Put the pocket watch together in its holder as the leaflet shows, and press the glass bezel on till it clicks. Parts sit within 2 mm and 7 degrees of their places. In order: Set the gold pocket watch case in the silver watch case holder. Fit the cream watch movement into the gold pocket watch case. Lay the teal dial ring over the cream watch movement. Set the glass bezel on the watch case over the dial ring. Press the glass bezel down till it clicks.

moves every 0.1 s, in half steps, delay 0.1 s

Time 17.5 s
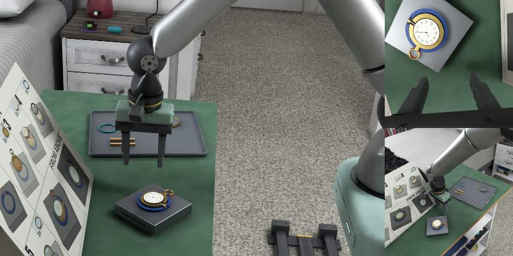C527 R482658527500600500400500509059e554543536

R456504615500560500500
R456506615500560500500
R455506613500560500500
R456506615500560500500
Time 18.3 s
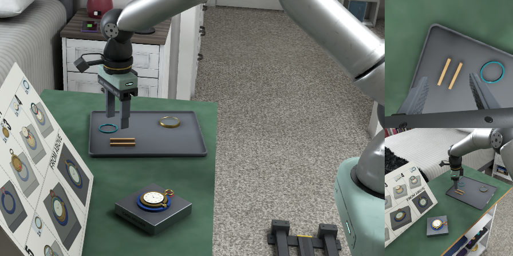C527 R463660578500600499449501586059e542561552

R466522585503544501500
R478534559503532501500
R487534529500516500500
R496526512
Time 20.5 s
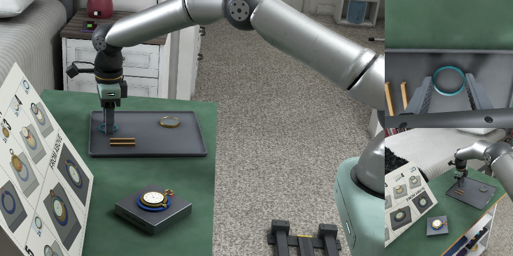C527 R457675596500600500477500597046e533582560

R501466497
R507446481500502500500
R515434460
R527452427500502500500
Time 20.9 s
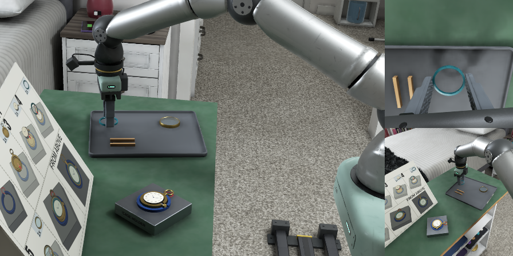C527 R457668594500600500478500598046e534577559

R540482398499504498500
R544494385
R546494384500502500500
R544494385500504500500
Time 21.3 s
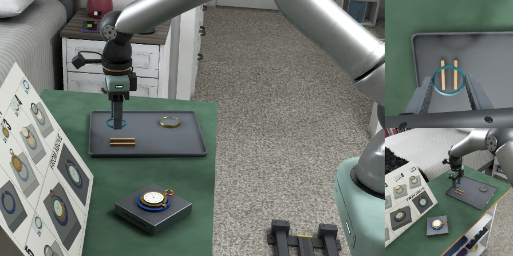C527 R465661573500600500480500598046e541560548

R544494385
R544496385499502498500
R544496385499502498500
R544494385499504498500
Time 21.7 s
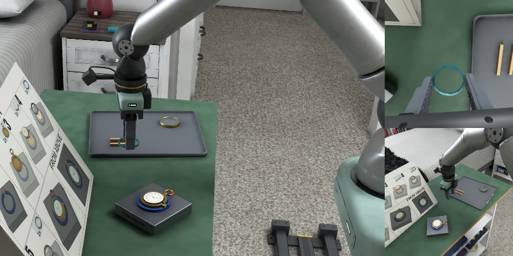C527 R475660548500600500482500598046e547548535

R544494385
R545496387500502500500
R543498391500502500500
R534506411500502500500
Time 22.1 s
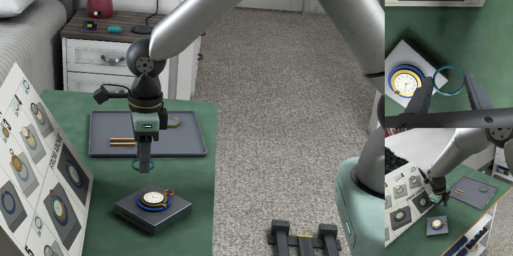C527 R485659522500600500484500599046e554542523

R525516435499502498500
R513522464
R506522487
R501514497
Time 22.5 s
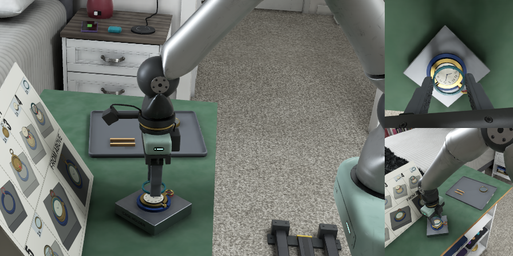C527 R490662507500600500486500599046e555541516

hold
hold
hold
R500508500
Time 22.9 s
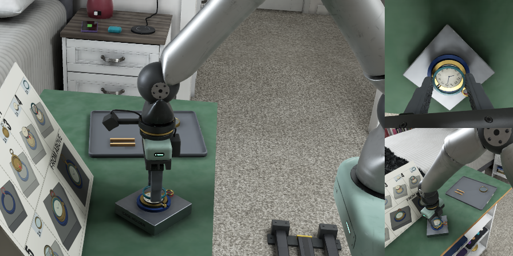C527 R491664506500600500486500599046e554541516

R500514500
R500514500
R500510500
R500506500
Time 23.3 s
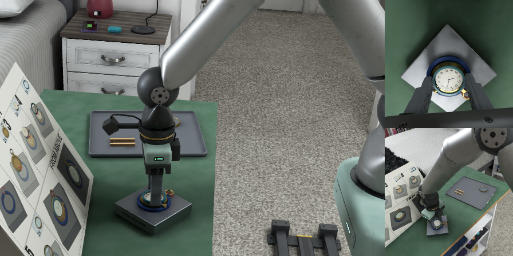C527 R491666506501600500486500599046e553543516

hold
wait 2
R500502500500500500512
hold
hold
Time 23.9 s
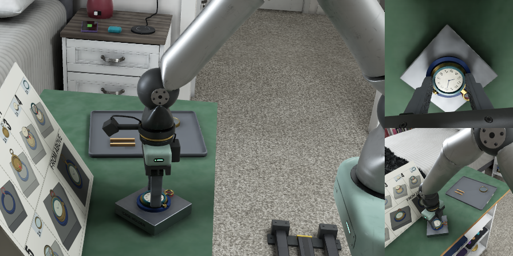C527 R491667506500600500486500599051e552543516

hold
R500492500
R500476500
R500462514500502500507
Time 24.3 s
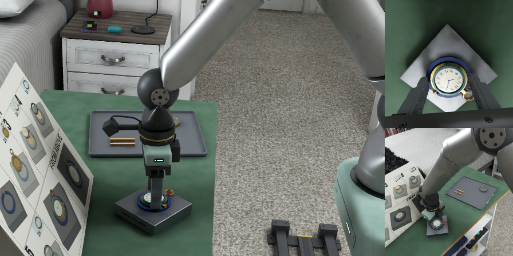C527 R491666507501600500486500599058e553543516

R501454547
R503464581500502500500
R504484608
R503500623500502500500
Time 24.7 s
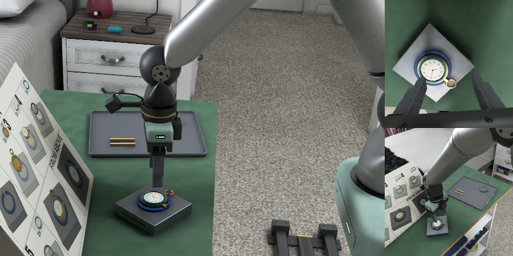C527 R491658516500600500487500599065e558539520

R505506629
R505506629500502500500
R505506629500504500500
R505504629
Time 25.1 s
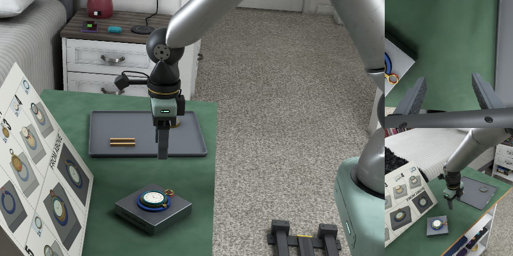C527 R492658544500600500488500599065e558539532

R505504629500502500500
R506506628501502502500
R506506628501504502500
R504504627
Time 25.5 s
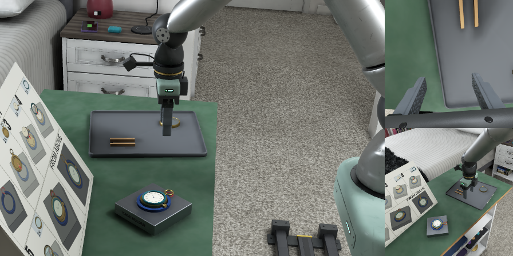C527 R493659573500600500490500599065e557543545

R502504626502502499500
R505512615502502499500
R505524591
R502530560
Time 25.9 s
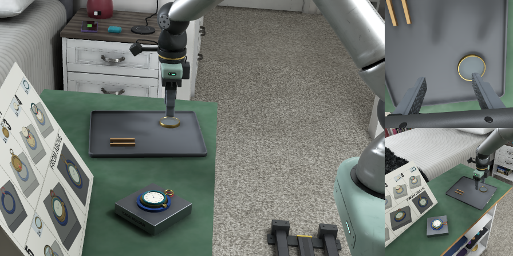C527 R495661601500600500492500600065e555550559

R500530526
R500522507
R498510501
R500502500500502500500
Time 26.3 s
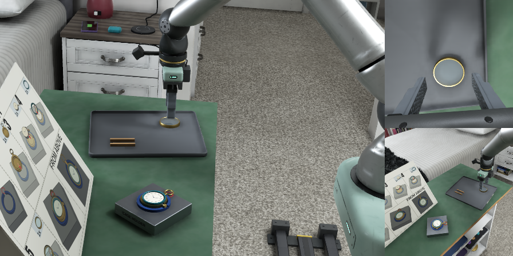C527 R495667609500600500492500600065e553556564

hold
hold
R500516500
R502530499
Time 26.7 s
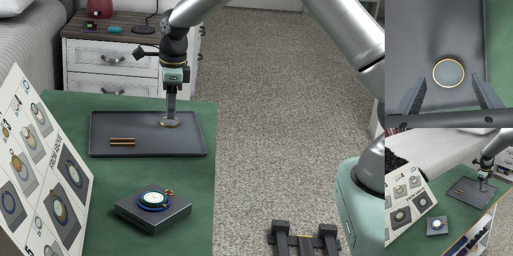C527 R495667609500600500493500600065e553556564

R501532497
R499526498
R500516500
hold
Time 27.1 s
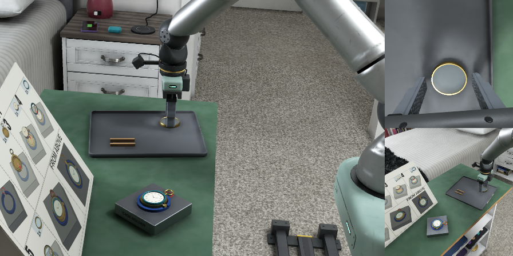C527 R495674609500600500493500600065e551559565

hold
R500500500
R500500500500500500483
hold
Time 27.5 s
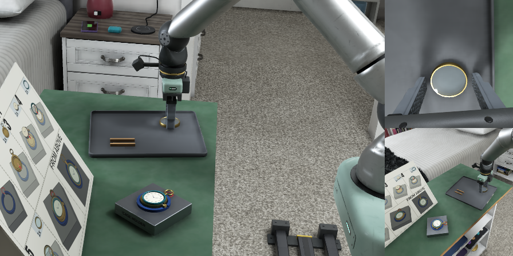C527 R495674609500600500493500600065e551559566

hold
hold
R500498500
R500482500500500500494
R500464496
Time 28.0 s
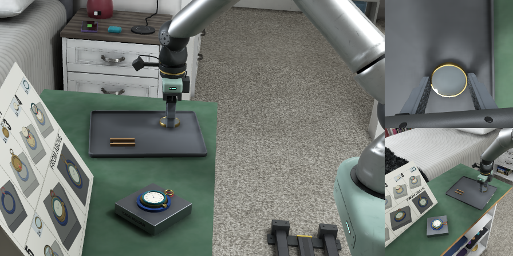C527 R495674609500600500493500600053e551559566

R500442477
R497432450
R497452412
R496482383
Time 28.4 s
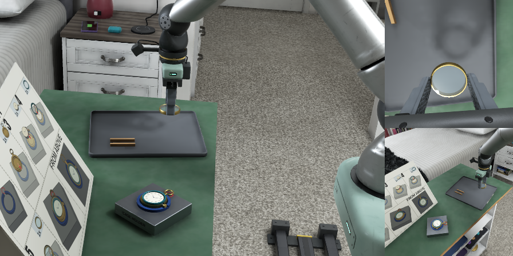C527 R494661601500600500493500600053e555552560

R495496371
R495496371
R494494369
R496494368
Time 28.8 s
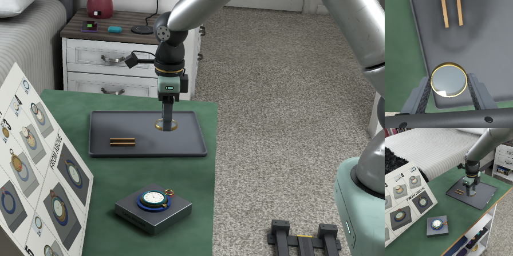C527 R493660572500600500493500600053e557544546

R497496370
R495496371
R494496369
R494496369
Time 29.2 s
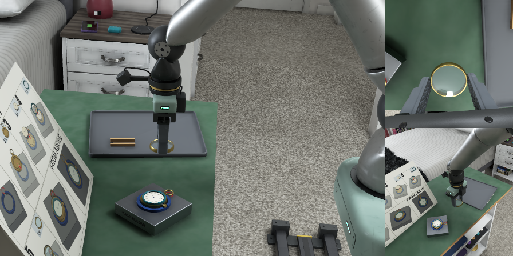C527 R492659543500600500493500600053e558539532

R494494372
R496496376
R497506393
R497516419
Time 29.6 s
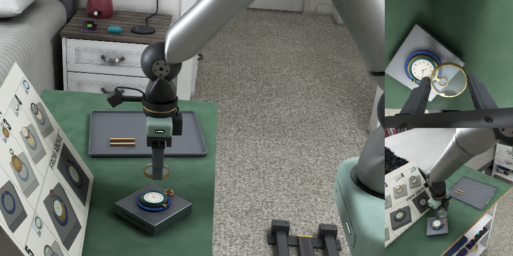C527 R491658515500600500493500600053e558538520

R496522455
R499524484
R501516497
R500504500
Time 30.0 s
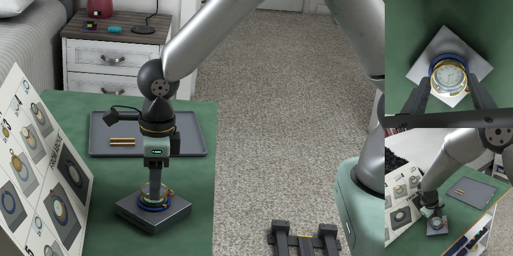C527 R491663506500600500493500600053e555541515

hold
hold
R500506500
R499512503
R499514503
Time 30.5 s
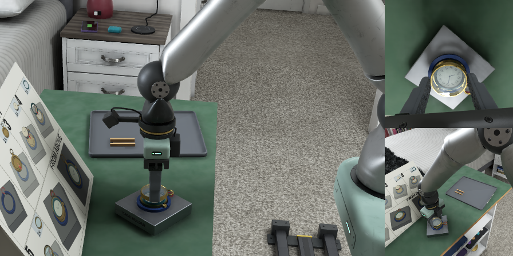C527 R491664506500600500493500600053e554541515

R500512500
hold
hold
hold
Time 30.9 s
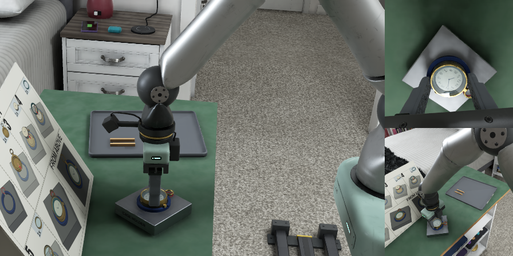C527 R490666506500600500493500600053e553542515

R500500500500500500512
hold
hold
hold
R500496500
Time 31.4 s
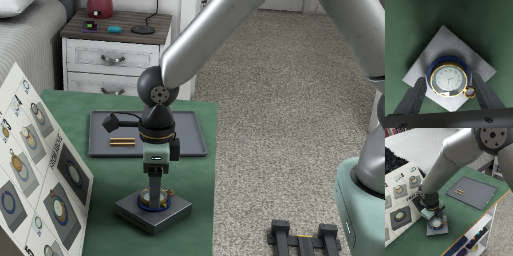C527 R490666506500600500493500600065e553542515

R498488501
R498486501
R500492500
hold
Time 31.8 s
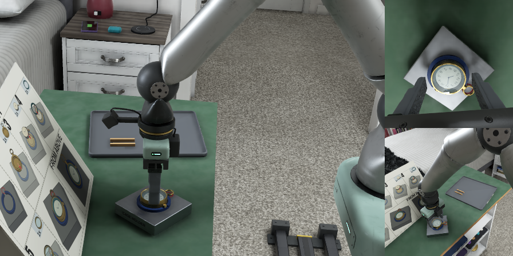C527 R490663507500600500493500600065e554542515

hold
R500500500500500500478
hold
hold
hold
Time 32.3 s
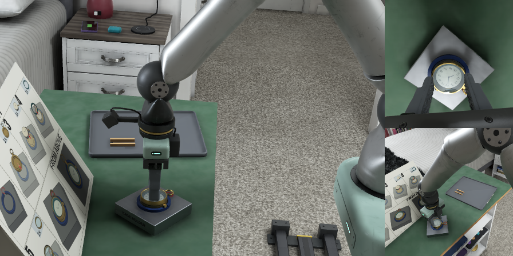C527 R490663507500600500493500600043e554541515

R500502500
R500506500
R500510500
R500512500
R500514500
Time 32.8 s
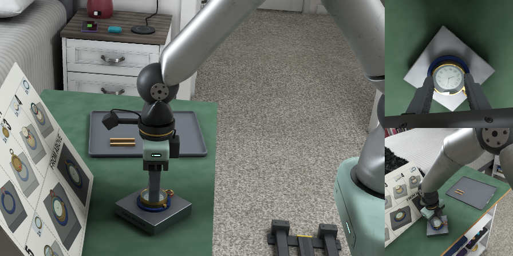C527 R490665507500600500493500600043e554542515

R500516500
R500522500
R500526500
R500526500
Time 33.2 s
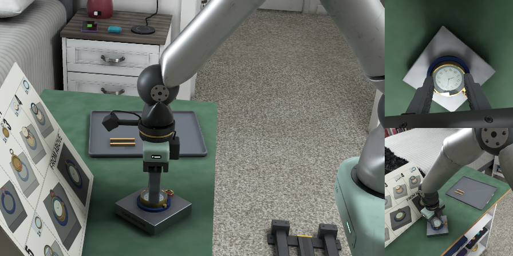C527 R490665507500600500493500600043e553542515

hold
hold
R500514500
R500500500
R500478500
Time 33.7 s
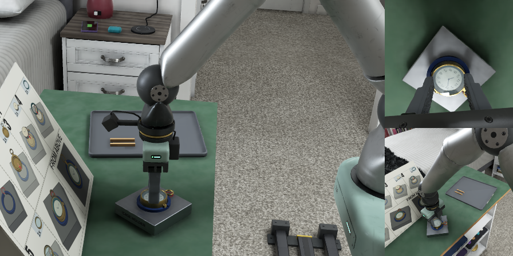C527 R490665507500600500493500600043e553542515

R502452499500500500540
R506428501501500502540
R511418503500500500540
R518424503500500500540
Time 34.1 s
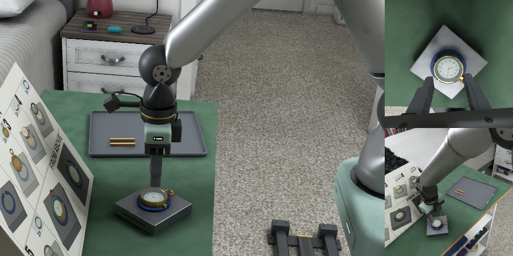C527 R491653507500600500493500600043e559538516

R520438502500500500540
R517456501500500500540
R511474503500500500527
R504490502
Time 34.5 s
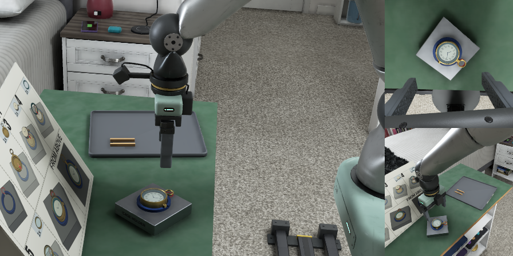C527 R495641507499600500493500600107e569532517

R500498500
hold
hold
hold
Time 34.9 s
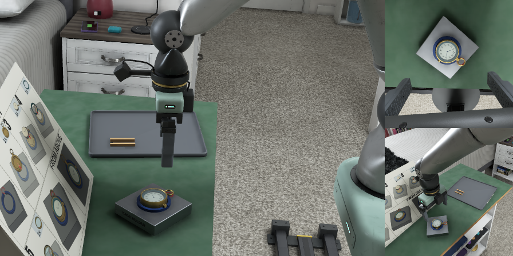C527 R495640507500600500493500600110e570531517

hold
hold
hold
hold
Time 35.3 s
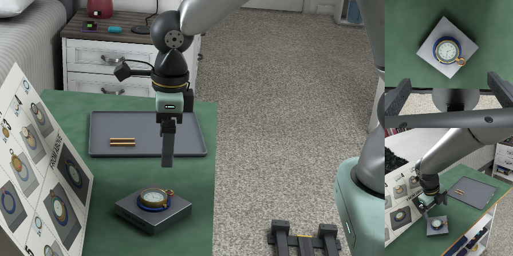C527 R495640507500600500493500600110e570532517

hold
hold
hold
hold
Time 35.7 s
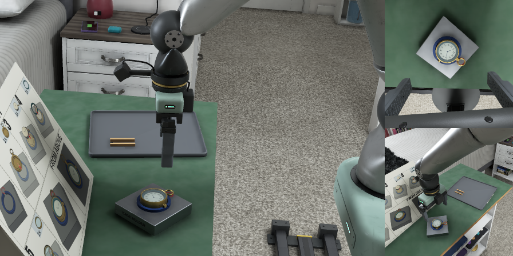C527 R495640507500600500493500600110e570532517

done
